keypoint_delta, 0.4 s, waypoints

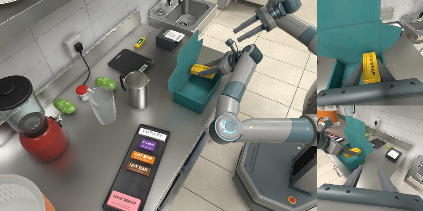R 385 762 1032, -80 59 -8, -10 0 100, 59. L 210 852 879, -62 68 38, 53 0 85, 54. Base. Camera 968, -1 79 61, 100 1 0

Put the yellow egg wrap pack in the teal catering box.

R500500500499500500499500500 L492566504502505495506505503 B500500500
